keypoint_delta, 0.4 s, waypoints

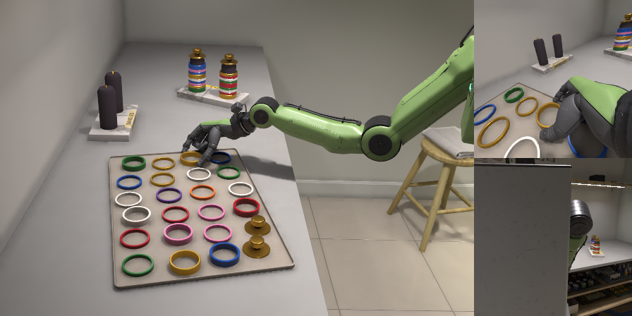R -85 632 1191, -56 73 -38, -56 0 83, 43, tips 16 6 125, 15 86 126, 6 44 74, -10 40 66. Base. Camera 1450, 2 47 88, 100 -5 0

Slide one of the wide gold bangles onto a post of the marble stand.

R501503501489499516512500482t500508500i500491500m500500497r500500497
